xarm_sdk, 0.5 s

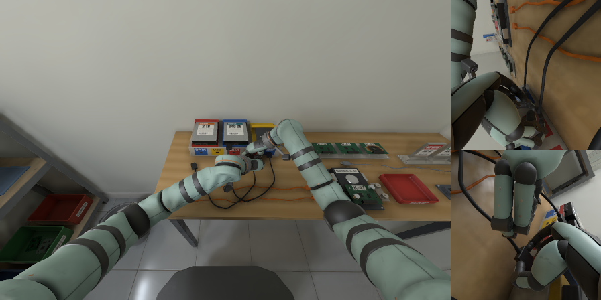R 563 -111 843, 19 2 -98, 0 100 3, 11, tips 14 22 91, 15 54 91, 5 38 53. L 519 -105 870, 74 0 -67, 1 100 1, 9, tips 14 -23 91, 15 -53 92, 5 -36 63. Base. Head 0 40. Camera 154 -1 1349, 67 0 -74, 0 -100 0
right.set_servo_cartesian([563.1, -111.0, 843.3, 178.5, 10.9, 179.6])
right.set_gripper_position(119)
right.move_thumb(14.2, 22.0, 91.1)
right.move_index(14.6, 54.3, 91.5)
right.move_middle(5.5, 37.5, 52.7)
left.set_servo_cartesian([518.7, -105.2, 869.5, 179.3, 47.8, 179.1])
left.set_gripper_position(94)
left.move_thumb(14.1, -23.2, 90.8)
left.move_index(14.7, -53.3, 91.5)
left.move_middle(5.4, -36.3, 62.7)
base.move(0.0, 0.0, 0.0)
head.move(0.0, 39.6)

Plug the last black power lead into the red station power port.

right.set_servo_cartesian([563.3, -110.8, 843.4, 178.5, 11.0, 179.6])
right.set_gripper_position(0)
right.move_thumb(14.1, 25.4, 89.9)
right.move_index(15.6, 48.5, 89.3)
right.move_middle(5.5, 37.0, 53.4)
left.set_servo_cartesian([543.5, -112.0, 847.4, 179.7, 48.1, 179.2])
left.set_gripper_position(76)
left.move_thumb(15.1, -25.3, 90.3)
left.move_index(14.8, -53.1, 91.4)
left.move_middle(5.4, -37.3, 62.7)
base.move(0.0, 0.2, 0.0)
